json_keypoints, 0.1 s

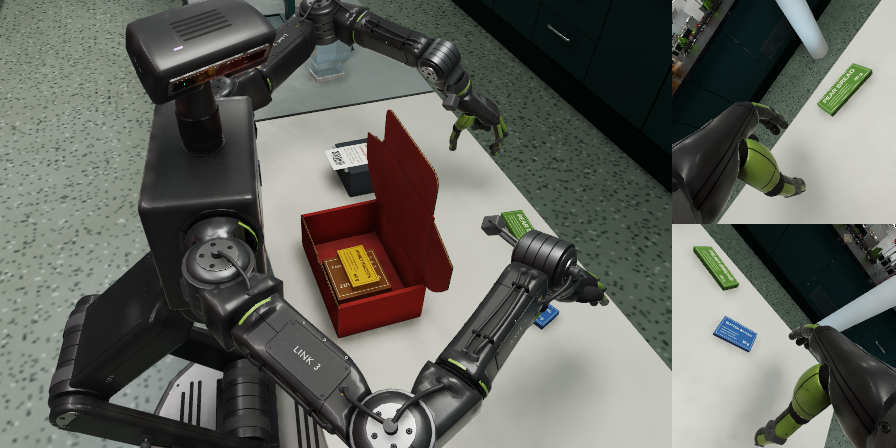R 546 -246 145, 0 -2 -100, 90 43 -1, 96, tips 15 -24 116, 21 118 117, 4 118 118, -13 119 114, -29 115 95. L 566 203 142, -1 5 -100, -98 20 2, 72, tips 15 -3 125, 24 -91 126, 6 -90 125, -10 -40 66, -21 -39 59. Base. Camera 127 -736 866, 10 71 -70, 99 -14 1
{"right": {"points": [545.9, -243.2, 264.5, 494.0, -271.3, 145.0, 598.5, -221.0, 144.1], "thumb": [15.4, -24.1, 116.0], "index": [21.2, 117.7, 117.0], "middle": [3.8, 118.1, 118.3], "ring": [-12.6, 118.8, 114.2], "little": [-28.6, 114.6, 94.7]}, "left": {"points": [566.5, 196.9, 262.1, 520.7, 212.3, 143.1, 611.0, 194.3, 141.6], "thumb": [14.5, -3.4, 124.7], "index": [24.2, -90.8, 125.7], "middle": [6.4, -90.1, 125.4], "ring": [-10.0, -40.5, 65.9], "little": [-21.5, -38.7, 59.4]}, "base": [0.0, 0.0, 0.000]}

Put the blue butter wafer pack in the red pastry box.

{"right": {"points": [564.0, -196.3, 254.6, 515.0, -227.9, 134.8, 617.8, -174.1, 134.7], "thumb": [14.8, -24.3, 116.1], "middle": [3.9, 118.6, 118.0], "ring": [-12.6, 118.0, 114.8], "little": [-28.5, 114.7, 94.8]}, "left": {"points": [593.6, 152.4, 256.1, 547.9, 166.5, 136.8, 639.2, 154.0, 136.0], "thumb": [14.5, -3.7, 124.8], "index": [24.2, -91.5, 125.5], "little": [-21.2, -38.6, 59.3]}, "base": [-0.1, 0.1, 0.000]}
